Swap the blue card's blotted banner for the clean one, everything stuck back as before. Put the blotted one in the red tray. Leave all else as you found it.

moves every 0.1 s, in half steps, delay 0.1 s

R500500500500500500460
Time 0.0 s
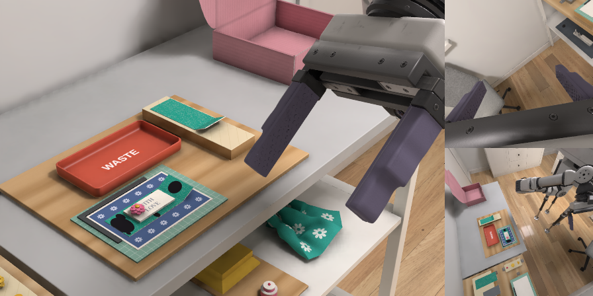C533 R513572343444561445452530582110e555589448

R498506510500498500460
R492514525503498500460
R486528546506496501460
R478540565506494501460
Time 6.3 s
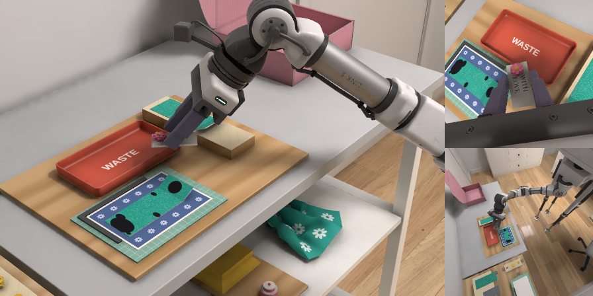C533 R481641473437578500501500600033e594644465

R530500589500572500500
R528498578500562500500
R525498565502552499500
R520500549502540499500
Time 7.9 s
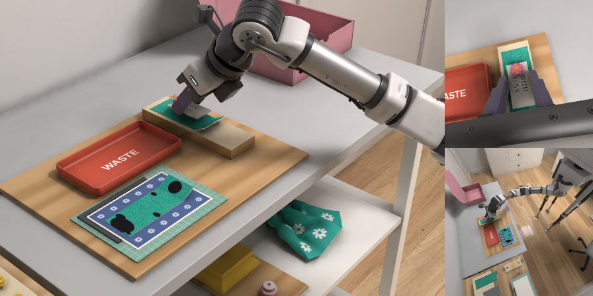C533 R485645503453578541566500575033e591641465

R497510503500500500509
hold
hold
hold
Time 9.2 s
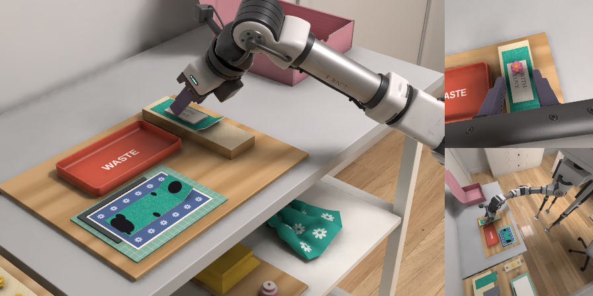C533 R485644502453578541566500575042e592641465

R500500500500500500460
R500498500501500502460
R500500500501500502460
hold
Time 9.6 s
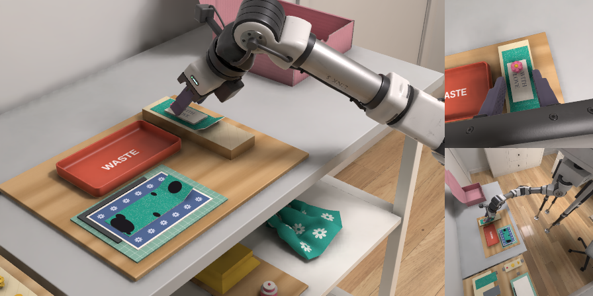C533 R485644502452577542566500575034e592641465

R500500500499502498473
hold
R500498500500500500500
R500500500
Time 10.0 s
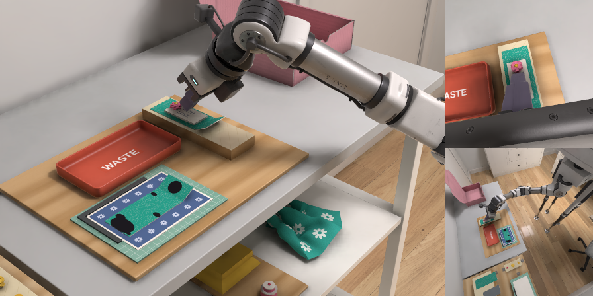C533 R485644502453578542567500575000e592640465

R500502500
R500508500
R498512501
R498514501
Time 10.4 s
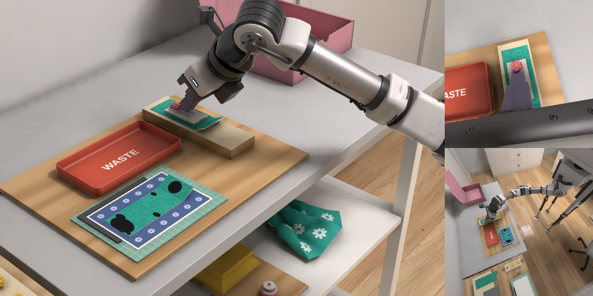C533 R485645502453578542566500575000e592641465

R498512501
R500508500
hold
hold
R500492500
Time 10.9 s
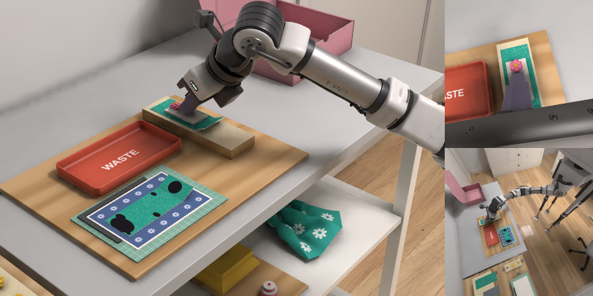C533 R485646502453577542566500575000e592642465

R499478498499498498540
R497458487500486500540
R497452471500472500540
R495468450500452500540
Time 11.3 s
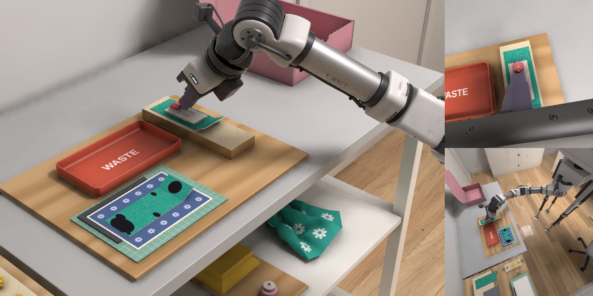C533 R485642501451578540563500577000e592639466

R494490433500434500540e514516499
R495502421498424501540
R495504416498420501533
R498502413500418500500
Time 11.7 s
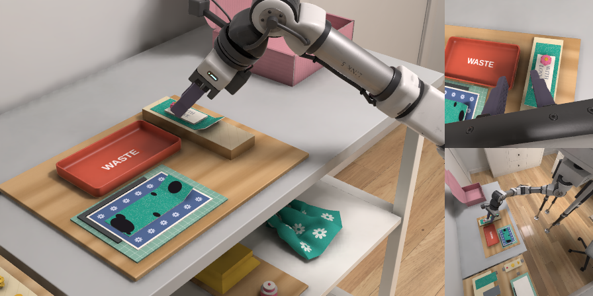C533 R484638488439578517526500597043e595641466

R500504412500418500500
R501506413498418501500
R502504418497420500500
R504504429499428498500e461494493
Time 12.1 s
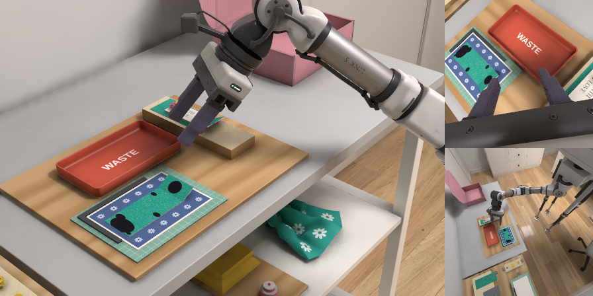C533 R484639470440578481469499595062e593642465

R503502438500438500500
R503502453500452500500
R504500468500468500500
R503500485500484500500
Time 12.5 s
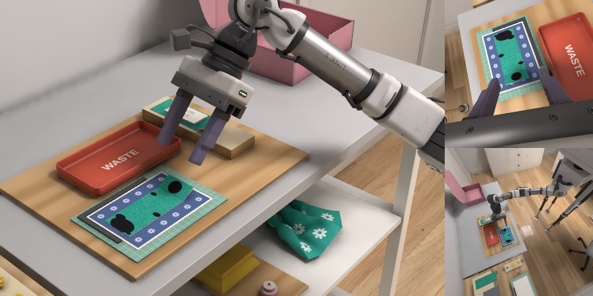C533 R484639457455578456431500572062e586640464

R501502494500494500500
hold
R500500500
R500502500
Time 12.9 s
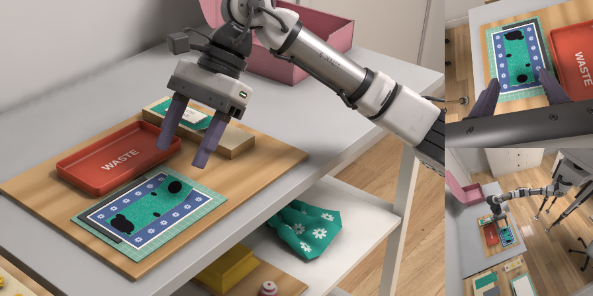C533 R485640455458578453425500566062e585640464

R497510497
R493522495
R492534494
R491542492
